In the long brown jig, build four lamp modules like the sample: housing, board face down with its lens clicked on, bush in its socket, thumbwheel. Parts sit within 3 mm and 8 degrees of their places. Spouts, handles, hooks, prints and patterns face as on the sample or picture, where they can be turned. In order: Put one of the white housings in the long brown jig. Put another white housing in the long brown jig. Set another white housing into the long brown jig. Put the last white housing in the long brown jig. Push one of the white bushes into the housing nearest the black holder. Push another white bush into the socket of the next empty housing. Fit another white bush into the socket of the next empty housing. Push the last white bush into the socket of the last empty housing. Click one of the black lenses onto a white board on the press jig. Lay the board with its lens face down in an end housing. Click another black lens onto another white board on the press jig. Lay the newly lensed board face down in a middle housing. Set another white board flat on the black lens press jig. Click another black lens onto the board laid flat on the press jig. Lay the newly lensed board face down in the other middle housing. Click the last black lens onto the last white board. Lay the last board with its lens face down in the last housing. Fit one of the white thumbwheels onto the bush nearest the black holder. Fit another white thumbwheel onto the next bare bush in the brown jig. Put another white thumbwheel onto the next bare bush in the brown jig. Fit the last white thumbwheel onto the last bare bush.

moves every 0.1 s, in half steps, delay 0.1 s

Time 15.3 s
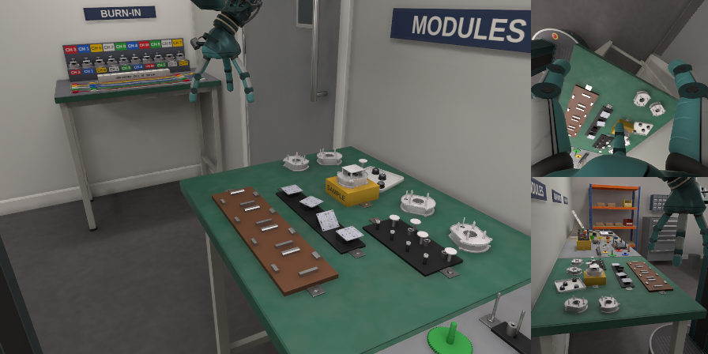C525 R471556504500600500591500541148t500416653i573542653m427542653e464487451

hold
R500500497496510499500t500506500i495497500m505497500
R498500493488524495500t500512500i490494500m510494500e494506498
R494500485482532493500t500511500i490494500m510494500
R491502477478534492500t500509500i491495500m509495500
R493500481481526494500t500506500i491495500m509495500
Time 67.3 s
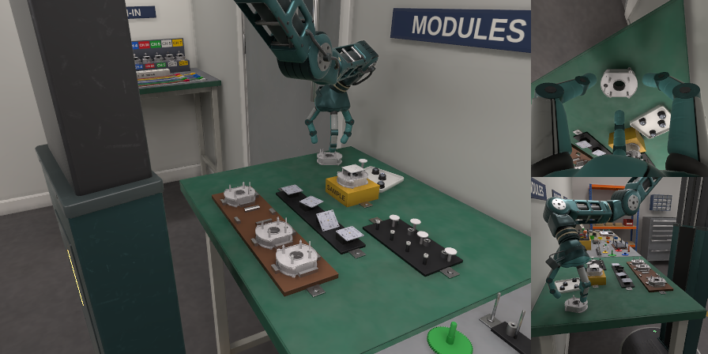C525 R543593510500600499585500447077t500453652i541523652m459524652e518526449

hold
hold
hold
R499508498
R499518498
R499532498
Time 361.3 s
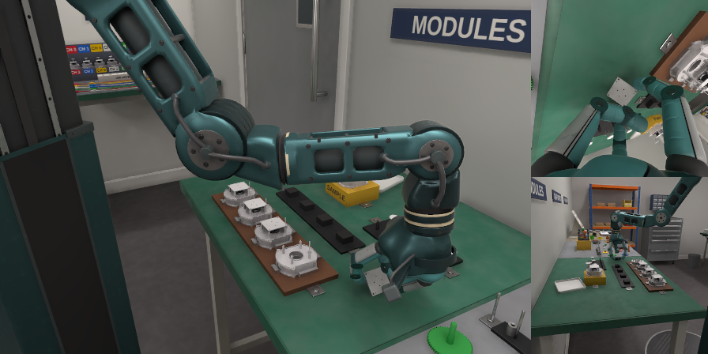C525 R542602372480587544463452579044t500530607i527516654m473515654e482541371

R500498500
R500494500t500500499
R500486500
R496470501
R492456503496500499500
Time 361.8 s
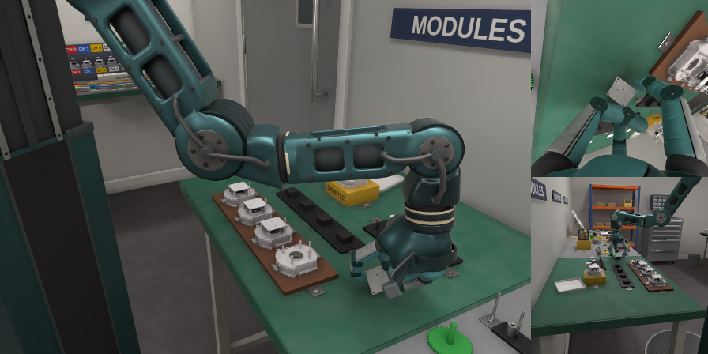C525 R542601372480588544463452579044t500530606i526515653m474515654e482541371

R476448512483500493500
R455446524467502485500
R428454540450502478500
R409462550439502472500
R401474551434502470500
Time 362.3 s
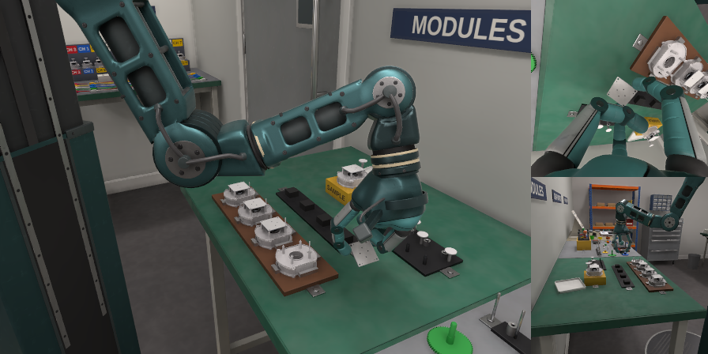C525 R534589376490597523460475588044t500530606i526515653m474515654e469547378

R405486548434500470500
R419508540443500473500
R436526531454498479500
R462534516472498488500
R483530507487498494500
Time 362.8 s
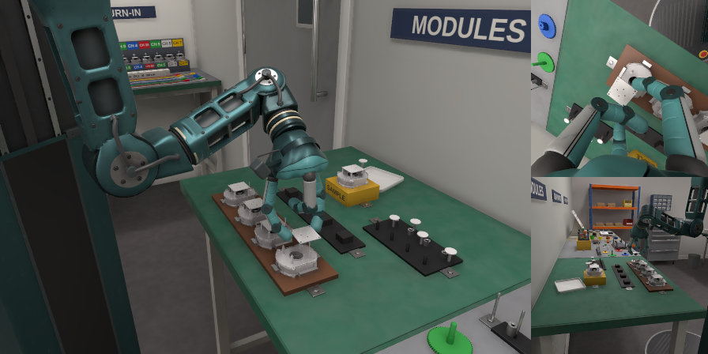C525 R512587386515594470462533586044t500530606i526515653m474515654e445552380

R494518501
hold
R500500502
hold
hold
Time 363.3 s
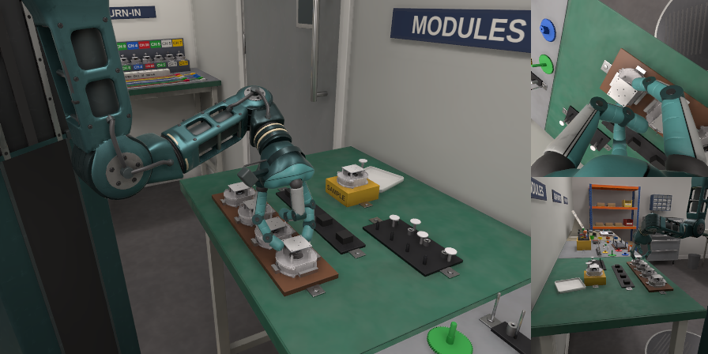C525 R510591387518592465462539584044t500530606i526515653m474515654e443552379

hold
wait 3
R500500502
hold
hold
hold
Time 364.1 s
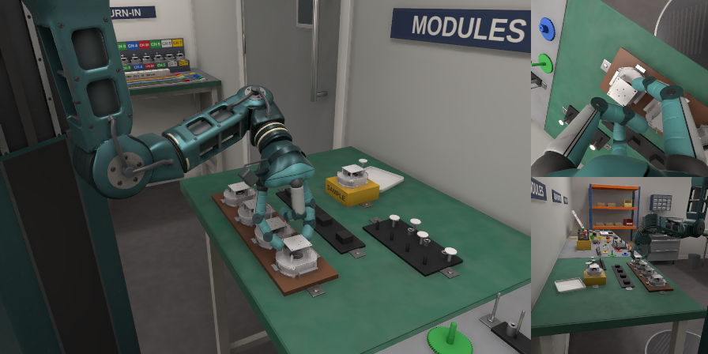C525 R510591387518592465462539584044t500530606i526515653m474515654e443552379

R500502500
R500506500500500498500
R500508502499500496500
R498510502
R498510500
R500508500
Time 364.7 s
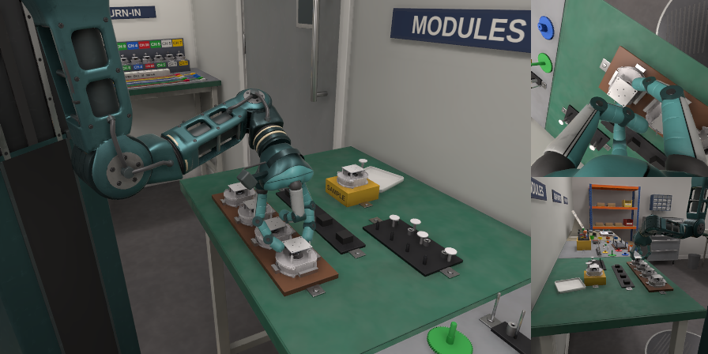C525 R510593388519592465463540584044t500530606i526515653m474515654e443552379

R500506500
hold
R500502500
Rt500500501
hold
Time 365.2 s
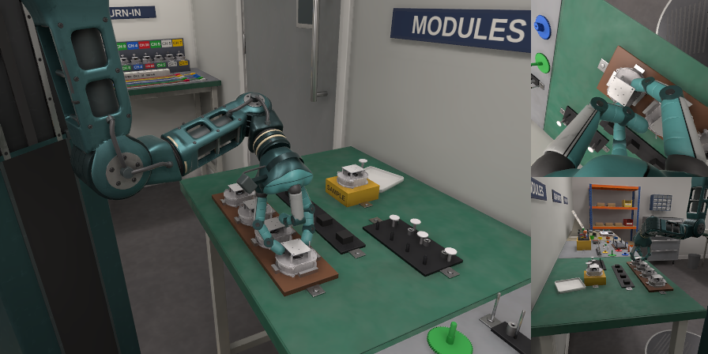C525 R510594388519592465463540584041t500530606i525514653m475514653e443552379

hold
Ri502501500m498501500
hold
hold
Ri502501500m498501500
